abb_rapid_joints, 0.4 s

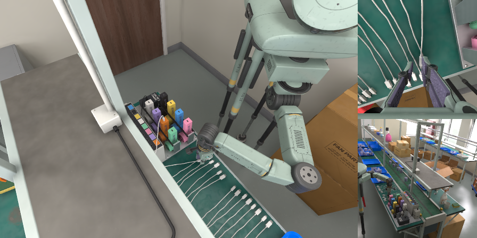R joints -4 86 86 122 91 96 -44, 453 -345 51, 0 0 -100, -96 -29 0, 20. Torso joints 616. Base. Camera 831 -431 928, -57 -4 -82, -8 100 0
MoveAbsJ [-4.0,85.7,85.7,121.7,91.4,95.8,-44.3], vmax, fine, tool0;
g_MoveTo 20.0;
Set_torso [616.1];
Set_base [0.0,0.0,0.0];

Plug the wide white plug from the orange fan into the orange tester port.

MoveAbsJ [-3.0,85.6,86.0,121.7,91.6,95.6,-45.3], vmax, fine, tool0;
g_MoveTo 29.0;
Set_base [0.0,-0.1,0.0];
